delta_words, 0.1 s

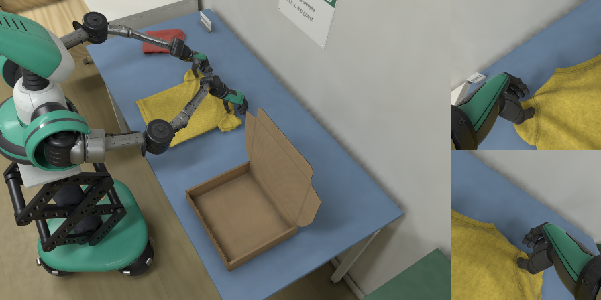R 52 1164 1105, 1 100 0, 96 -1 27, 33, tips 15 23 124, 21 71 125, 4 71 125, -13 71 122, -28 73 109. L -102 1163 1338, 2 100 1, -70 3 -71, 33, tips 15 -23 124, 21 -71 125, 4 -71 125, -12 -71 122, -28 -73 109. Base. Camera 1194, 1 80 60, 100 -1 0

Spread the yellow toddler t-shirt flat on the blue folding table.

R left 5 up 31 near 2 ccw 3 open 3t500498500i500501500m500502500r500502500l500502500 L left 2 up 27 cw 2 open 3t500502500i500498500m500498500r500498500l500498500 B500500500
